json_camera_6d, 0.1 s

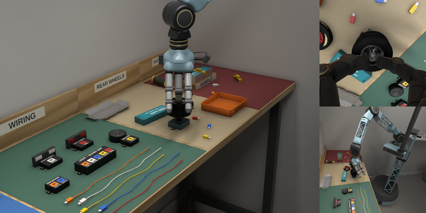R 64 -28 1628, 2 92 39, -4 39 -92, 9, tips 0 -17 158, 30 125 157, 0 15 160, -30 122 159. Base. Camera 712, -2 -92 -39
{"arm": {"position": [0.064, -0.028, 1.628], "rotation": [0.999, 0.000, -0.043, -0.040, 0.391, -0.920], "gripper": 0.009, "thumb": [0.000, -0.017, 0.158], "index": [0.030, 0.125, 0.157], "middle": [0.000, 0.015, 0.160], "ring": [-0.030, 0.122, 0.159]}, "base": [0.000, 0.000, 0.000]}

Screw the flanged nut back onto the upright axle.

{"arm": {"position": [0.064, -0.027, 1.628], "rotation": [0.936, -0.152, 0.316, 0.350, 0.360, -0.865], "gripper": 0.009, "thumb": [0.000, -0.017, 0.158], "index": [0.030, 0.125, 0.157], "middle": [0.000, 0.015, 0.160], "ring": [-0.030, 0.125, 0.157]}, "base": [0.000, 0.000, 0.000]}
